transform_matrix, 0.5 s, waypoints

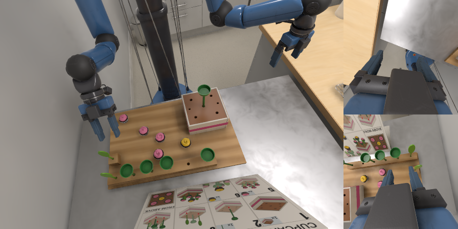R 597 -212 216, 62 2 -78, 3 -100 0, 44. L 376 513 147, 0 0 -100, 21 -98 0, 94. Base. Camera 860 34 697, -52 -5 -86, 15 98 -15
right matrix: 0.781 0.035 0.624 0.597 0.026 -0.999 0.023 -0.212 0.624 -0.002 -0.781 0.216; gripper: 0.044
left matrix: 0.979 0.205 0.000 0.376 0.205 -0.979 0.002 0.513 0.000 -0.002 -1.000 0.147; gripper: 0.094
base: 0.000 0.000 0.000

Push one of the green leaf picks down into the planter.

right matrix: 0.741 0.001 0.672 0.622 0.000 -1.000 0.001 -0.274 0.672 0.000 -0.741 0.172
left matrix: 0.979 0.202 0.001 0.377 0.202 -0.979 -0.002 0.512 0.000 0.002 -1.000 0.147
